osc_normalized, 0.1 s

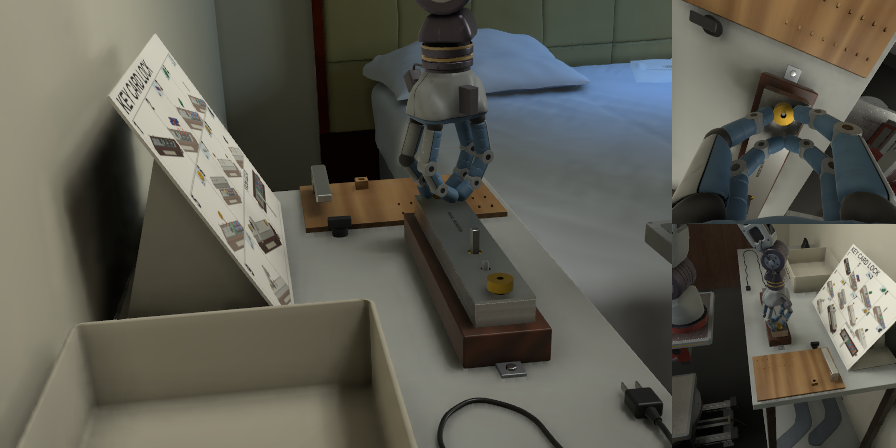R 652 -142 879, 0 -1 -100, -93 -37 0, 18, tips 18 -17 146, 18 17 146, -18 6 143, -18 -6 143. Camera 855 799 1205, -6 -93 -36, -99 9 -5

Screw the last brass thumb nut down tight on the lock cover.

[0.020, 0.002, 0.001, 0.002, 0.000, -0.289, 0.95, -0.002, 0.017, -0.006, 0.000, -0.018, -0.012, 0.000, -0.028, -0.011, 0.000, 0.028, -0.011]
